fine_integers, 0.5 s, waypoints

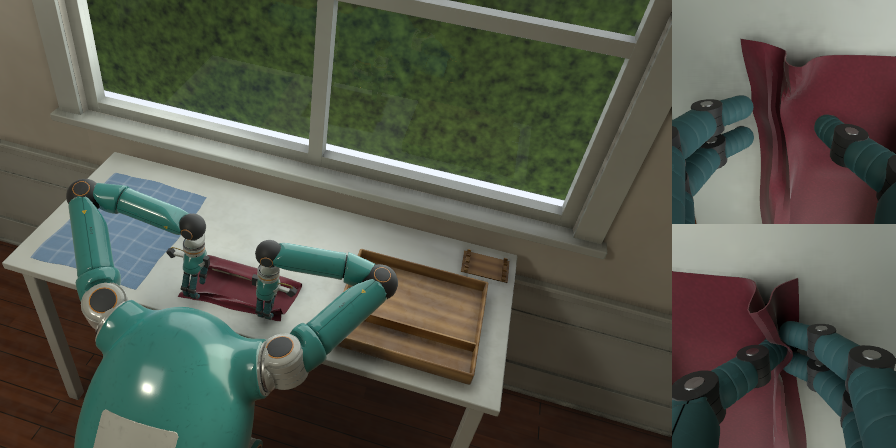R 369 -95 18, -1 1 -100, -100 0 1, 0, tips 0 -7 146, 12 5 147, -12 5 147. L 374 125 32, -2 0 -100, 100 -1 -2, 40, tips 0 29 145, 12 -28 147, -12 -28 147. Base. Camera -709 -501 1403, 73 16 -67, 28 -96 8
36866,-9484,1763,-22162,22258,156,0,0,-661,14587,1152,516,14664,-1151,538,14724,37408,12471,3211,-22277,-21979,150,4050,0,2934,14539,1152,-2826,14663,-1152,-2825,14653,0,0,0

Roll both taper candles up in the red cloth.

36826,-9536,1581,-22184,22290,158,0,0,737,13917,1152,-406,14217,-1152,-553,14242,37446,11982,2653,-22277,-21987,147,4081,0,2946,14536,1151,-2914,14675,-1151,-2893,14680,-3,2,1
